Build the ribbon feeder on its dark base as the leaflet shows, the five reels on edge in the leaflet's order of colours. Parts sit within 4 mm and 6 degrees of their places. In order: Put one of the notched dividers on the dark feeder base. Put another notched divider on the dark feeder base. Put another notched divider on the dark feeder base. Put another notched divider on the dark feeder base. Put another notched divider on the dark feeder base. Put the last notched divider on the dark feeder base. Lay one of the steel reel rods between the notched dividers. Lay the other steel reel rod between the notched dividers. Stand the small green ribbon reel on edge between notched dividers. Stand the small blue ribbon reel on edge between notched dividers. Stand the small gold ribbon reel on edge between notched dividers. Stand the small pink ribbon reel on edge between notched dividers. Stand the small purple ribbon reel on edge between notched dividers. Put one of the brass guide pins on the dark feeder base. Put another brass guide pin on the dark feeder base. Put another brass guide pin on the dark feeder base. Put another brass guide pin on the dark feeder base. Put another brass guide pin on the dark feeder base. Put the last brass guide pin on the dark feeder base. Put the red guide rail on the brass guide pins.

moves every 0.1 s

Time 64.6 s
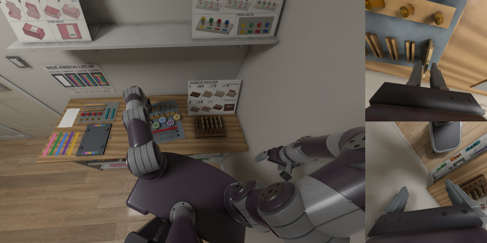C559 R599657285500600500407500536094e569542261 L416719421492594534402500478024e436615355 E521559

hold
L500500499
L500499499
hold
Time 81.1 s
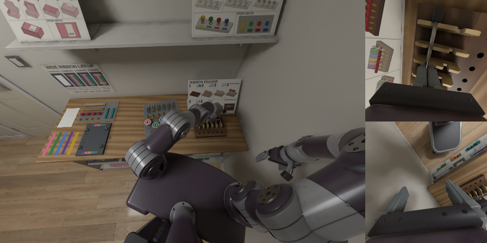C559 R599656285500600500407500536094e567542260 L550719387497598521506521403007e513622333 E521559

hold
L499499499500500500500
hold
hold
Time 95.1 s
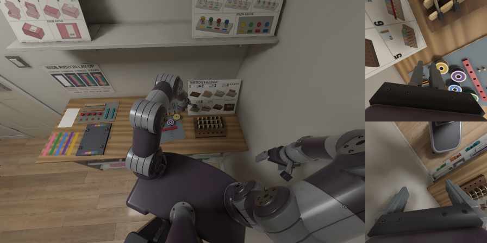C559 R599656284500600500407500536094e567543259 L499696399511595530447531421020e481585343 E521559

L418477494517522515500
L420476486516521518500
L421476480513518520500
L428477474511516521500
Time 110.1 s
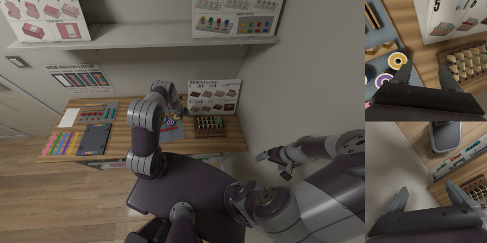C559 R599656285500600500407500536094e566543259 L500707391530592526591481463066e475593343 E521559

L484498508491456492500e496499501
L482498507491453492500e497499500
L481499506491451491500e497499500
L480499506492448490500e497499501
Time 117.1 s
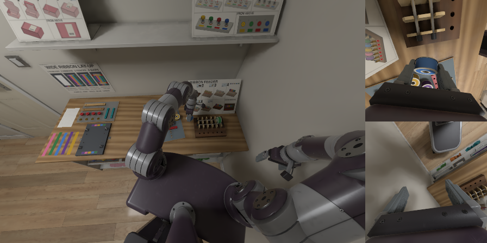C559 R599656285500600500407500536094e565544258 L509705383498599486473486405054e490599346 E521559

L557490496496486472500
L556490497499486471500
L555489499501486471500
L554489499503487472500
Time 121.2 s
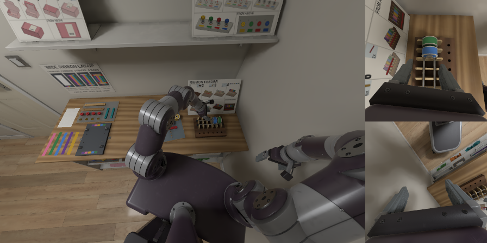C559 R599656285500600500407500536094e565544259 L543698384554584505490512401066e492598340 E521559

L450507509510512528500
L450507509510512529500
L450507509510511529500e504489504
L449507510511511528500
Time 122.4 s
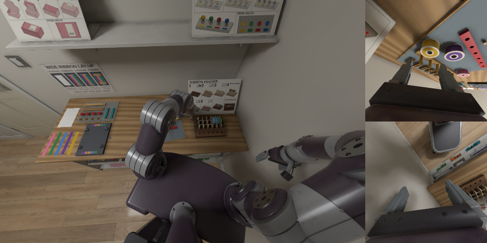C559 R599655285500600500407500536094e565544259 L483709398456578544431502428066e492604339 E521559

L491518501
L497515500
L499508499
hold
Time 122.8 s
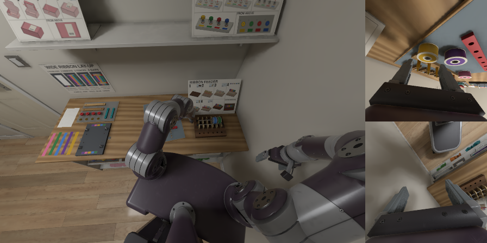C559 R599656285500600500407500536094e565544258 L481715398454576545430501428066e492612339 E521559

hold
L500499500
L500501500
L500506499
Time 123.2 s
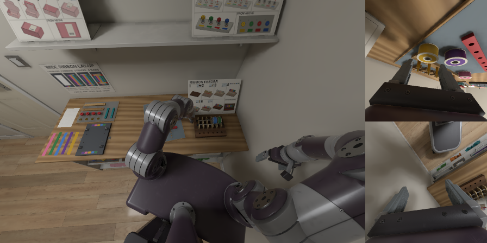C559 R599655285500600500407500536094e565544259 L482715398454576546430501428066e492612339 E521559

L500512499
L500516499
L500516499
L500512499
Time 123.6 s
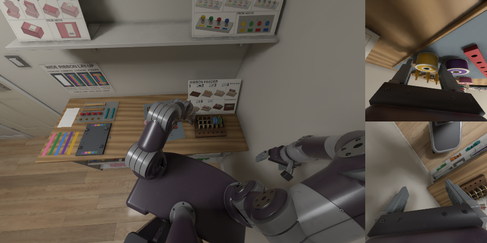C559 R599655285500600500407500536094e565544258 L482722398454576545431501428066e492618339 E521559

L499509499
L499504499
hold
L500499499
hold
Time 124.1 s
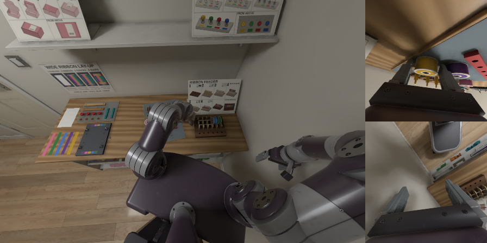C559 R599655285500600500407500536094e565544258 L482724398454576546430501428066e492621339 E521559

hold
hold
L499499499500500500460
L499499499500500500460
L499499500500500500490
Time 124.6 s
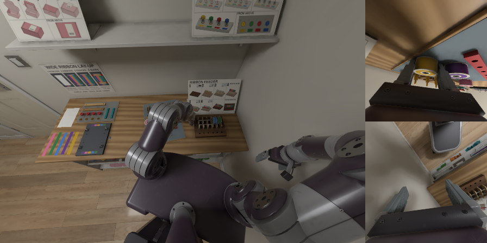C559 R599655285500600500407500536094e565544259 L482724398454576546430501428054e492621339 E521559

L500499500500500500490
L500493499500500500490
L501482498
L507475494495496498500
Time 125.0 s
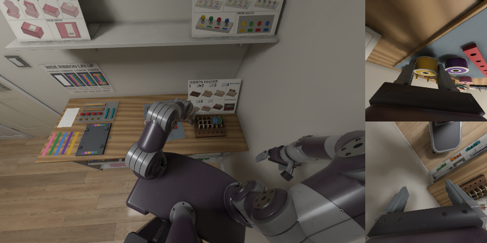C559 R599656285500600500407500536094e565544258 L482719397454577545431500428054e492617339 E521559

L517473487487489494500
L526477482482484491500
L531483479479482488500
L534487479479482484500
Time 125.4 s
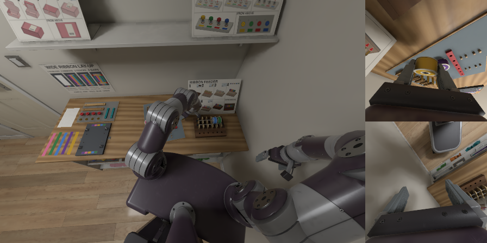C559 R599656285500600500407500536094e565544259 L492711391458589517446490416054e496605343 E521559

L536489480481482482500
L537489483483483479500
L537489485485483477500
L538489488488483476500
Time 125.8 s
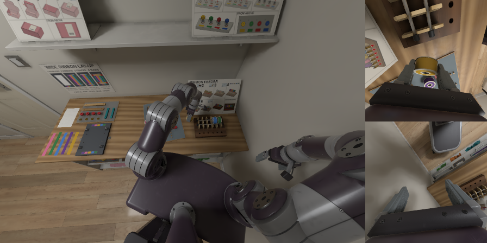C559 R599655285500600500407500536094e565544258 L511706383490598483467481408054e495602347 E521559

L539489490491483474500
L540489492494483472500
L539489495497484472500
L540489497500485472500
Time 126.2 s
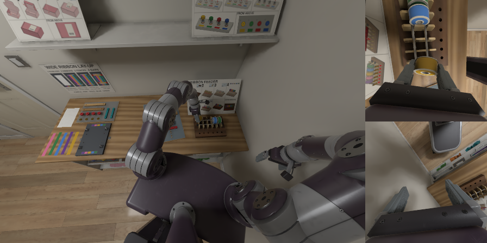C559 R599655285500600500407500536094e565544258 L529701379534592479482484403054e491599348 E521559

L541489500503484472500
L541488502505484473500
L540488503507485473500
L532495503508488478500
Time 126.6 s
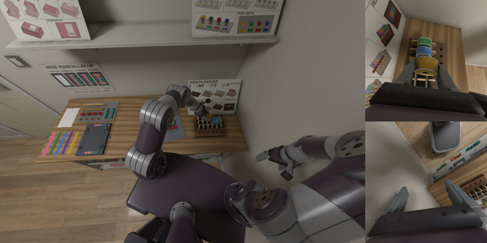C559 R599655285500600500407500536094e565544259 L547697380569572497500496400054e489600344 E521559

L520507502506491485500
L510514501503495491500
L503516500
L500512500501499499500
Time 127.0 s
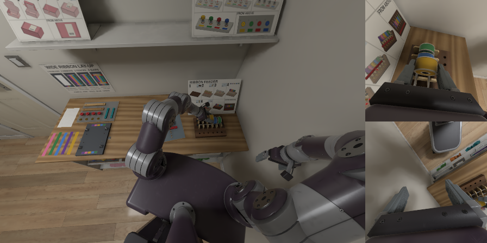C559 R599656285500600500407500536094e565544258 L551703381577564504506499400054e489609342 E521559

hold
hold
hold
hold
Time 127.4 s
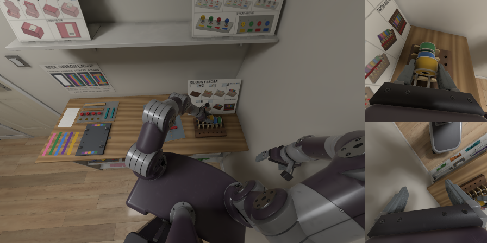C559 R599655285500600500407500536094e565544259 L551704381577564505506500400054e490611342 E521559

L499503499
L499506499
L499507499
L499506499
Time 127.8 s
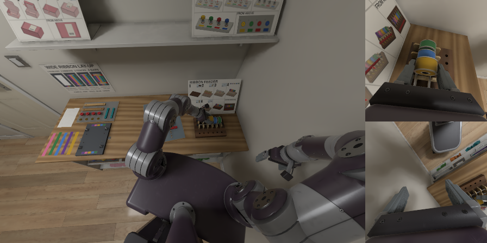C559 R599656285500600500407500536094e565544258 L551706381577564504506500400054e490613342 E521559

L499507499
L500508499
L500509499500500500500
L499510499
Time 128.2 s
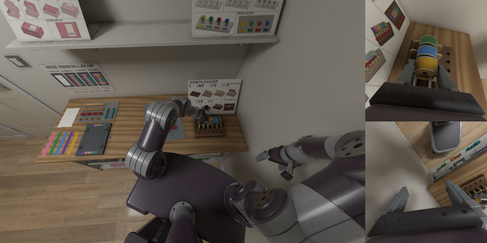C559 R599655285500600500407500536094e565544258 L551711381577564504506500400054e490617342 E521559

hold
L499501500
hold
hold
L499500498500500500512
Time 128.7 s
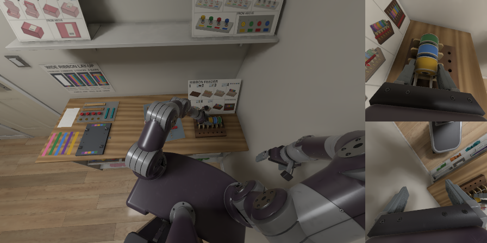C559 R599656285500600500407500536094e565544258 L551712381577564505506500400054e490618342 E521559

hold
hold
hold
L500496500
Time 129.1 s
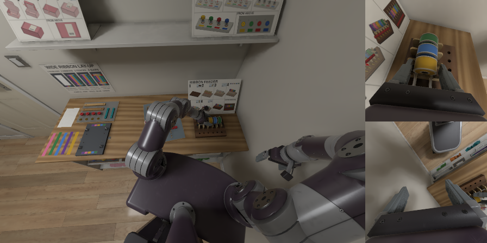C559 R599655285500600500407500536094e565544258 L551712381577564504506500400066e490618342 E521559

L499487500
L499477500
L499469500
L495466499502502500500
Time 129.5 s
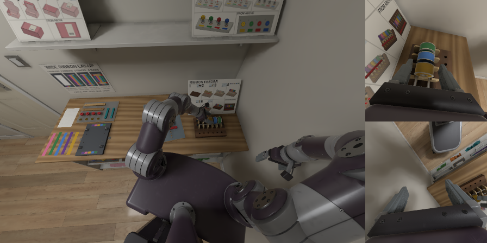C559 R599656285500600500407500536094e565544258 L551701381577564505506501400066e489610341 E521559

L481473500509506502500
L465483500517509505500
L455493501522511506500
L450499501525513506500
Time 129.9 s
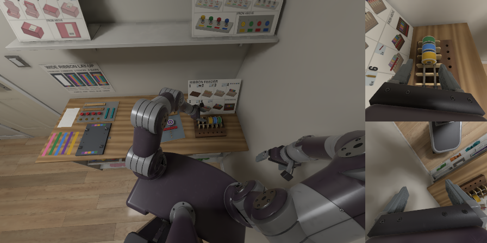C559 R599656285500600500407500536094e565544259 L535695382573567513491528404066e482600338 E521559

L448503501526514508500
L449504501525514509500
L447504500525514510500
L447504501524513511500
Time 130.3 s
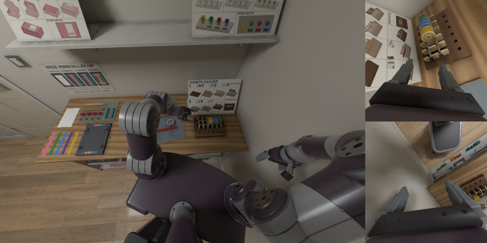C559 R599655285500600500407500536094e565544259 L512697382568569525468559426066e469598333 E521559

Re500501500 L446504501524513513500e475495494
Re500501500 L447504501523513514500e476493500
Re500501500 L447505501522513515500e475494501
L446505501521514516500e474496499
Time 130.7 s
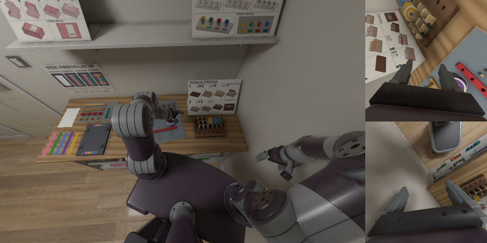C559 R599656285500600500407500536094e565545259 L492699383561571536445570454066e458597331 E521559

Re500500500 L446505501520513517500e474498497
L445505501520513518500e475501495
L445506500518514519500e475501495
L446506500517514520500e476503493
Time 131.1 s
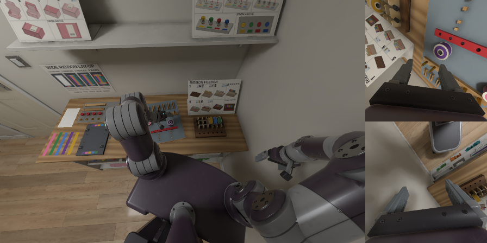C559 R599656285500600500407500536094e565545259 L465702384549574547419559492066e447597330 E521559

Re502498501 L446506501516514520500e476503494
L446505501515515521500e476506492
L446505501514516521500e478506492
Re500500501 L446506500513516522500
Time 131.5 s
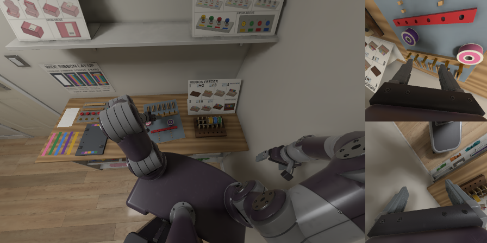C559 R599655285500600500407500536094e565544258 L441704384538575553408530524066e436598326 E521559

L446506500512516522500
L450507500511515521500
L465513500508510515500
L481518500504505508500
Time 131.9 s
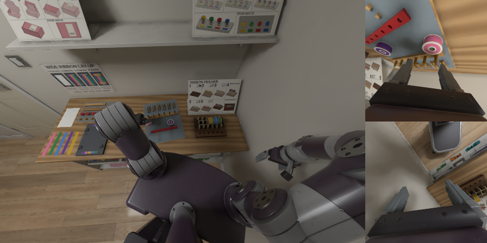C559 R599655285500600500407500536094e566544259 L424709385530576558410502544066e429605323 E521559

L492518499502501504500
L498514499
L500508499
hold
